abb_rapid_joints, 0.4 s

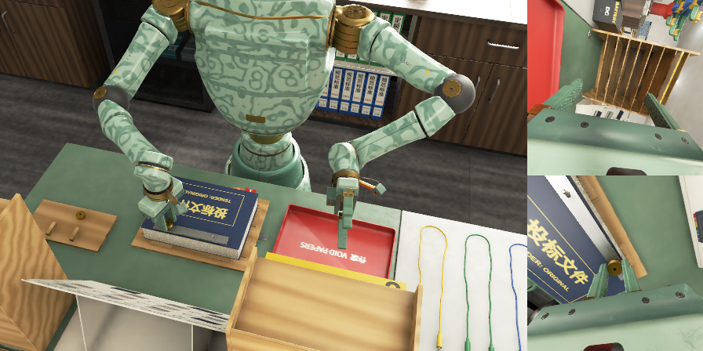R joints 69 23 -65 79 103 -119 -160, 545 -140 87, 0 1 -100, 94 -35 0, 25. L joints 96 59 -129 124 4 -88 55, 545 303 170, 97 11 -21, 21 1 98, 110. Torso joints 324. Base. Camera 1249 269 1147, -65 -14 -75, -22 98 0
T_ROB_R: MoveAbsJ [69.5,23.2,-65.0,79.3,103.1,-119.4,-160.0], vmax, fine, tool0;
T_ROB_R: g_MoveTo 24.8;
T_ROB_L: MoveAbsJ [96.0,59.1,-129.4,123.6,4.5,-88.3,55.4], vmax, fine, tool0;
T_ROB_L: g_MoveTo 110.0;
Set_torso [324.2];
Set_base [0.0,0.0,0.0];

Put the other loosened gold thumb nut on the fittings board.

T_ROB_R: MoveAbsJ [72.1,27.0,-66.8,82.1,106.9,-120.2,-142.0], vmax, fine, tool0;
T_ROB_R: g_MoveTo 0.0;
T_ROB_L: MoveAbsJ [96.0,59.0,-129.4,123.6,4.6,-88.4,55.4], vmax, fine, tool0;
Set_base [0.0,0.1,0.0];
